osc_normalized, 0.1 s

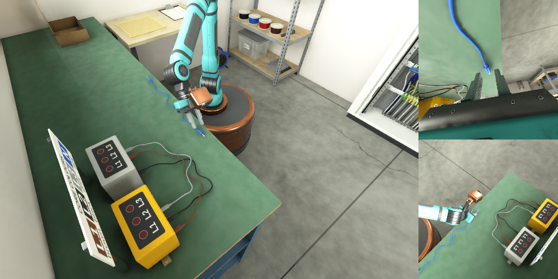R 303 606 40, -20 56 -80, -94 -34 0, 28. Camera 432 1234 695, -18 -62 -77, -96 29 -1

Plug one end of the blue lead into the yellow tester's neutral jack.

[-0.005, 0.020, -0.031, 0.000, 0.000, 0.000, 0.49]
